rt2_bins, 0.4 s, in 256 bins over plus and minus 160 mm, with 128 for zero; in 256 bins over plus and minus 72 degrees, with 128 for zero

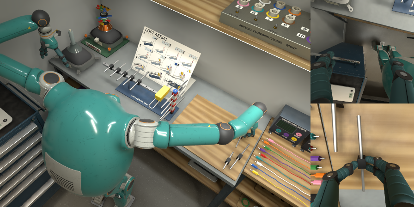R 482 -630 41, 0 0 -100, 9 100 0, 16, tips 0 -18 145, 12 15 146, -12 15 146. L 215 377 334, 0 0 -100, 0 -100 0, 126, tips 0 75 145, 12 -74 147, -12 -74 147. Base. Camera -402 -456 1186, 57 24 -78, 46 -89 6

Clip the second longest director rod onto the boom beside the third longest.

0 128 128 141 128 128 128 254 128 130 128 128 127 128 128 127 128 128 128 128 128 128 128 0 128 128 128 128 128 128 128 128 128 128 128 128
